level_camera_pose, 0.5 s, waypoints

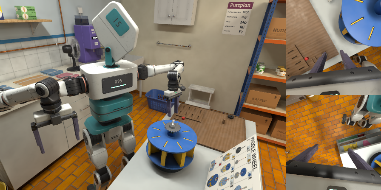R -335 508 555, 0 100 0, 80 0 59, 128. L 219 595 961, 8 99 -10, -75 -1 -66, 59. Base. Camera 768, 1 44 90, 100 -3 0
R416627389500600500580500559128 L555649490508599490425499434059 B500500500

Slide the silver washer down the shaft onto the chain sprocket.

L562676509500600500430500428059
